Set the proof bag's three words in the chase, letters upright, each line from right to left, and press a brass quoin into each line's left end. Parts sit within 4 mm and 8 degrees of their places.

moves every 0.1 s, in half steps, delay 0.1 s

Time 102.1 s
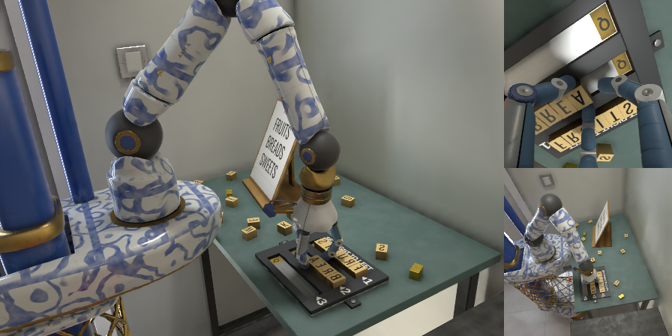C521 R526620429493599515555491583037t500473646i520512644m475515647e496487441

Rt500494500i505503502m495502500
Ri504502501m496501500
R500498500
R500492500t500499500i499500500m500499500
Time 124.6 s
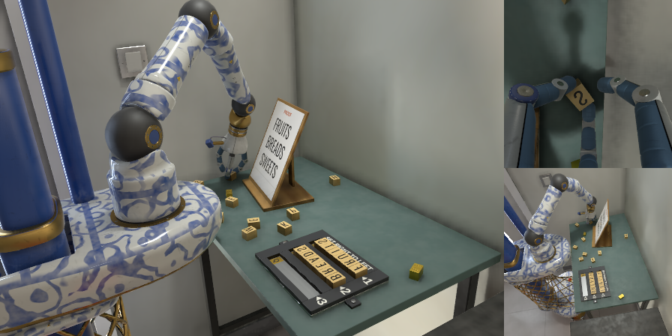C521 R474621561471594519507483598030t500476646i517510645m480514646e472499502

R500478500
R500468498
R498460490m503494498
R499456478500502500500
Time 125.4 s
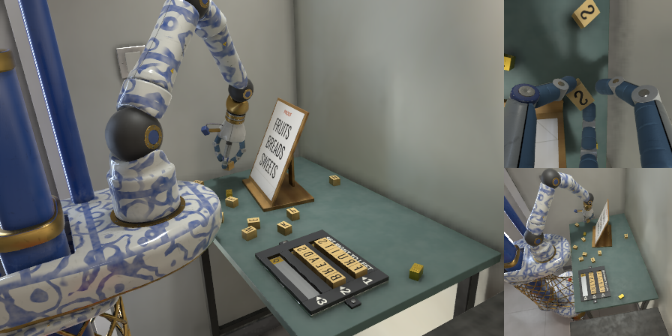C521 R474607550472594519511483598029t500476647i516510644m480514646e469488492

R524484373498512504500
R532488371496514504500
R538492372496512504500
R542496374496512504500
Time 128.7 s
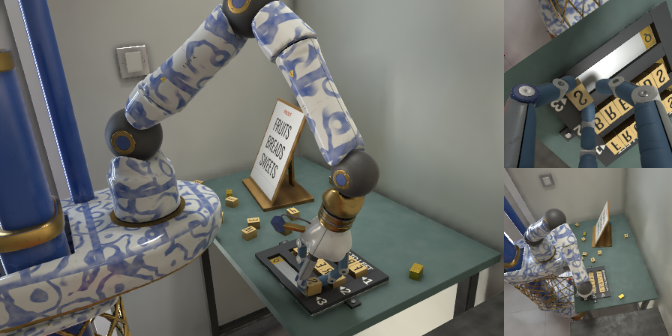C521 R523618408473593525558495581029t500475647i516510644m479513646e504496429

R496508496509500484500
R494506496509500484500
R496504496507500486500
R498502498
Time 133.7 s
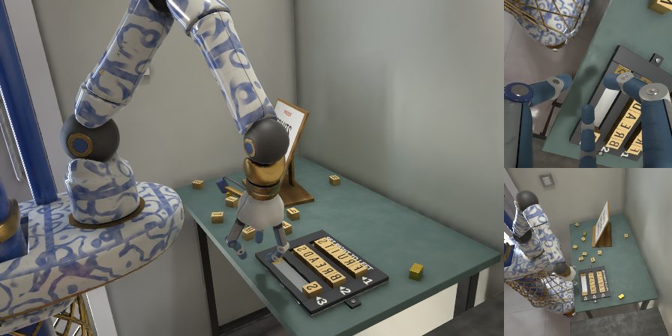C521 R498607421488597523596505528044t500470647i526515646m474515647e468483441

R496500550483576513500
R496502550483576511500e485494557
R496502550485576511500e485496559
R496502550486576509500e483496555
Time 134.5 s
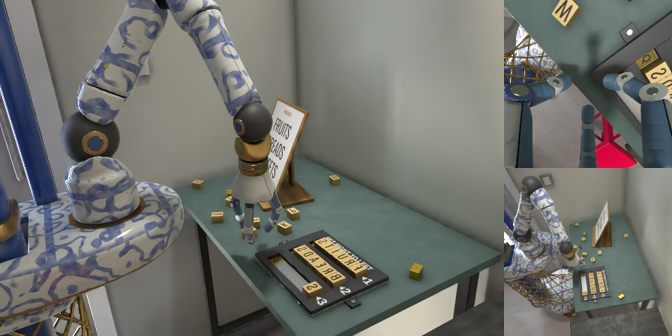C521 R496608442494599511564512424044t500470647i526515646m474515647e461481464

R496506550490578504500
R496508550490578504500
R496508550490578502500
R496510550490576500500e473518567
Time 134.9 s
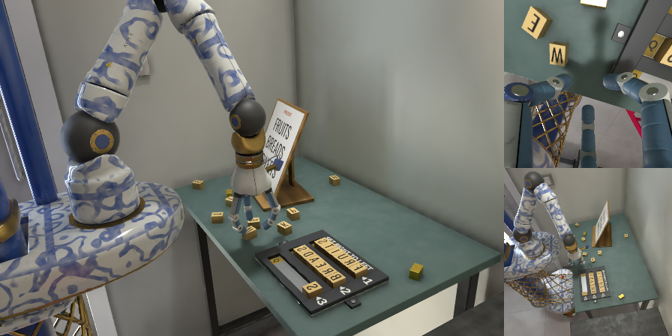C521 R495610451496600506519507402044t500470647i526515646m474515647e457482473

R494514546490574498500
R496516538492562498500
R497514530496548498500
R499510518498530498500
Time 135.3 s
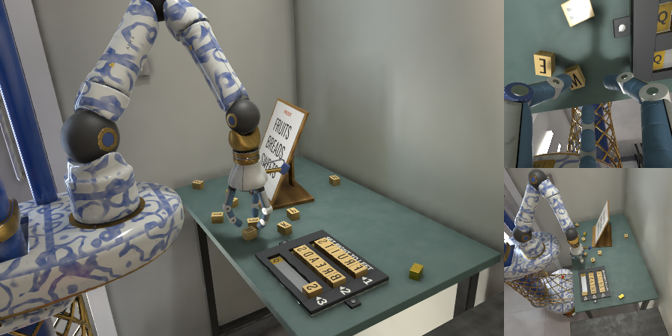C521 R494613461500600500466500406044t500470647i526515646m474515647e451487488

R500506508500514500500
R500504502500504500500
hold
hold
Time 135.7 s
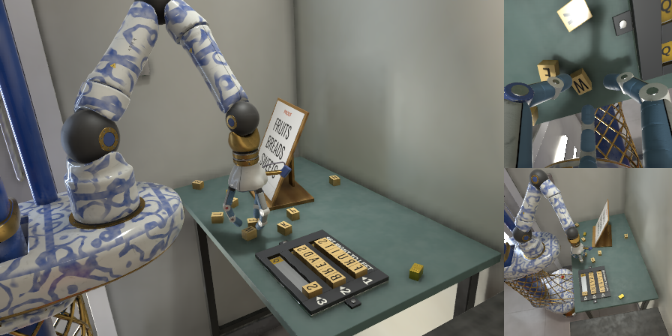C521 R494614462500600500460500408044t500470647i526515646m474515647e451488490

hold
R500508500
R500518500
R500526500
R500530500500498500500
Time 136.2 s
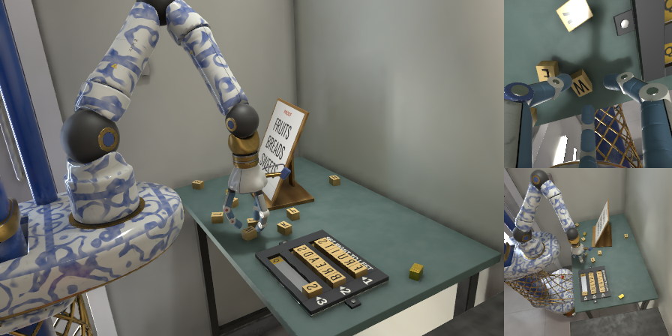C521 R494617462500600500460500408044t500470647i526515646m474515647e454490490

R500526500
R500520500
R500510500
hold
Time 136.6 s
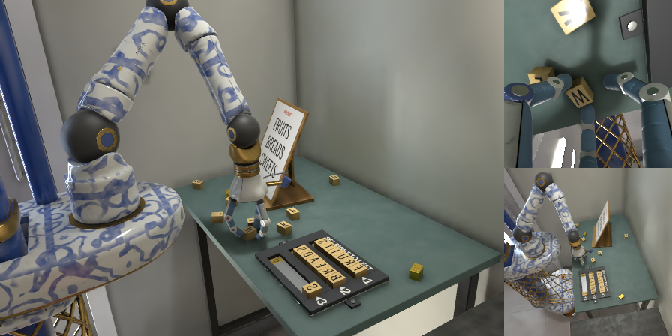C521 R494622462500600500461500408044t500470647i526515646m474515647e458492490

hold
Rt500503500i498499500m502499500
Rt500505500i496498500m504498500
Rt500505500
Rt500505500i496498500m504498500
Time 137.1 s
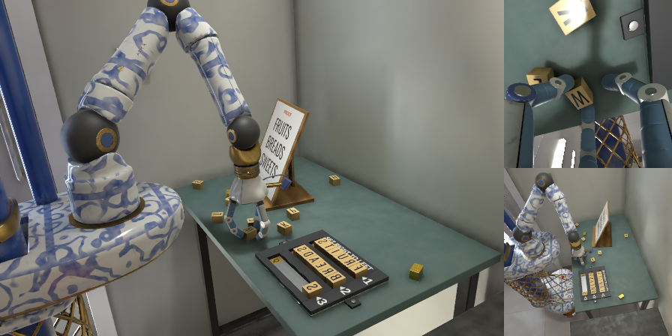C521 R494622462500600500461500408037t500474647i523513646m477514647e457492490

Rt500505500i496498500m504497500
Rt500499500i496498500m500499500
Rt500502499i498499499m503497498
Rt500505498i496498498m506496497
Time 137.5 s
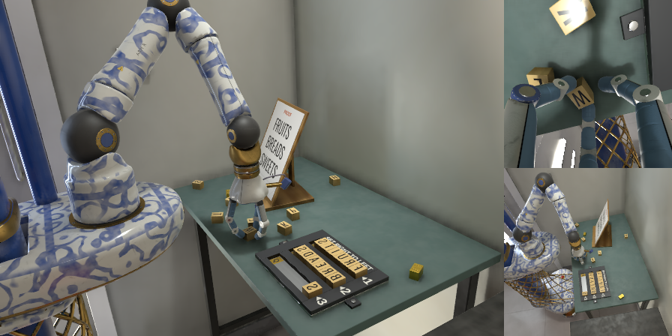C521 R494622462500600500461500408033t500475647i519511646m477514647e457492490

hold
R500492500t500506498
R500482500m504495498
R500470500m504494499
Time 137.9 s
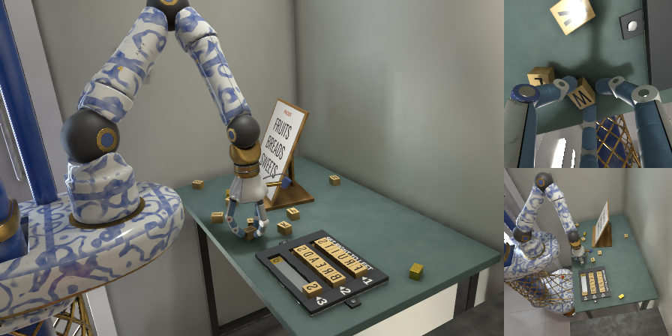C521 R494620462500600500461500408029t500477646i516510645m479514646e456491490

R500462498500498500500
R502458492500488502500
R507458486500476502500
R513468475500458502500
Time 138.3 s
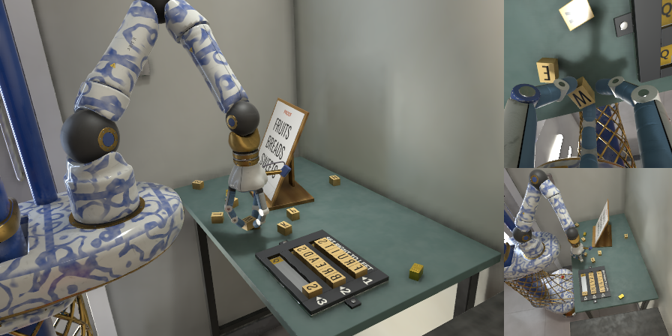C521 R495612460500600500469500405029t500477646i516510644m479514647e451486487

R518478465500440502500e513490473
R524488459500428504500e523494469
R524492457498420504500t500504499m504493498e530496463
R524494453500418504500e532496459
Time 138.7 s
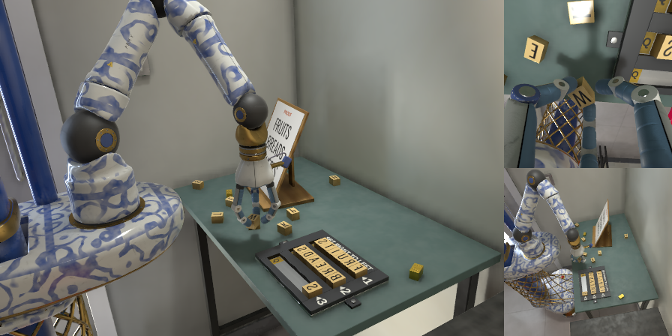C521 R499608452497600499519499402029t500477646i516510644m479514647e455484480

R524496453502418504500
R524498453502418504500
R524496453502418504500
R524498453502418506500
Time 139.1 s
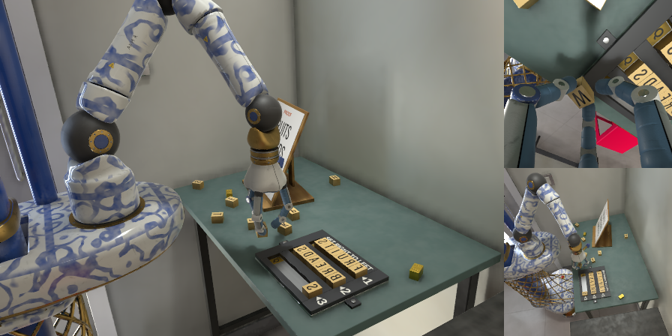C521 R504608442495600498572502431029t500476647i516510644m479513647e462483471

R524500453502418506500
R524500453504418506500
R524500453504420504500
R524502453504418504500
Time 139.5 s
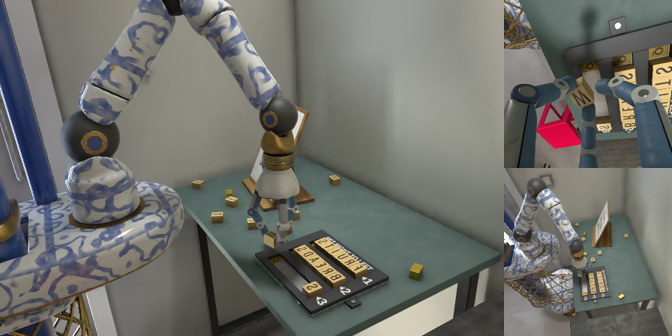C521 R510608432492600497598507484029t500476647i516510644m479513647e468484461

R522504455506418506500
R522504455506418506500
R524504453506418506500e524514463
R524504455506420506500
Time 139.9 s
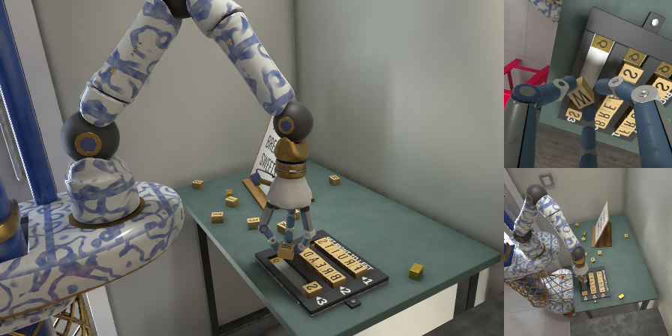C521 R514608424490599496593510536029t500476647i516510644m479513647e471486454

R522506457506424506500
R518506463506436506500
R515506473504452504500
R511506484502470502500
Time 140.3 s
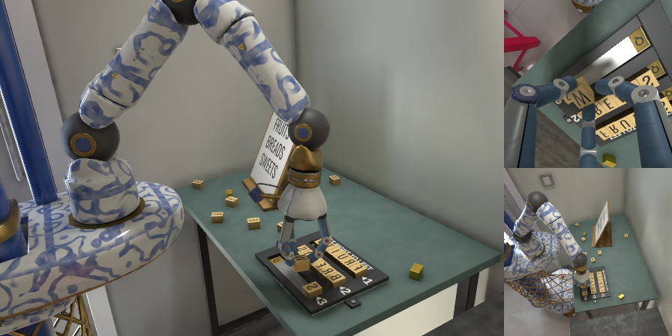C521 R519610414488599494559512580029t500476647i516510644m479513647e476489444

R504504492502486500500
R500500496500496500500
R500500498500498500500
hold
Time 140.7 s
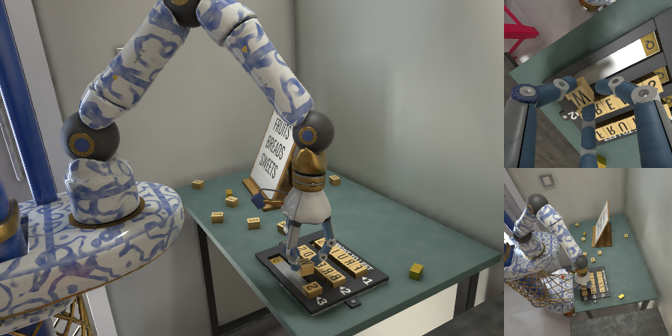C521 R519610413488599494553511584029t500476647i516510644m479513647e477490443

R500500500m503493497
R498502502
R498518502498504498500
R498536500496506498500
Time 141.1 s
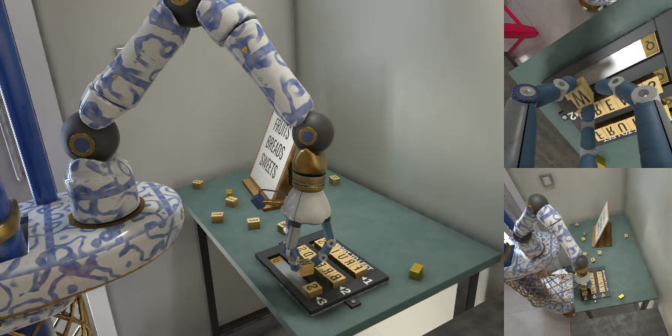C521 R519612414488599494554512583029t500476647i516510644m478513646e477490443

R500536500
R500526500
R502512502500500498500
R504506502502500494500
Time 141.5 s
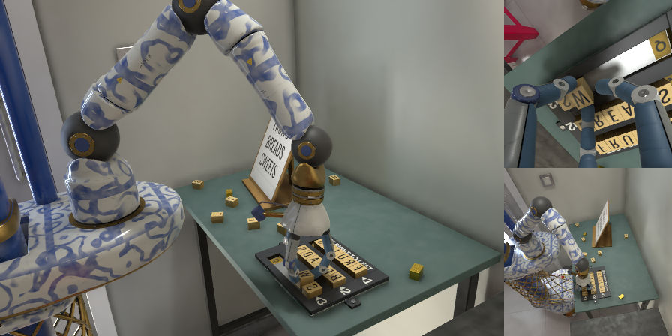C521 R519618414489599493555512582029t500476647i516510644m478513646e480493443

R500506498504500490500
R494508496509500484500
R494508496509500484500m504495499
R496506496507500486500
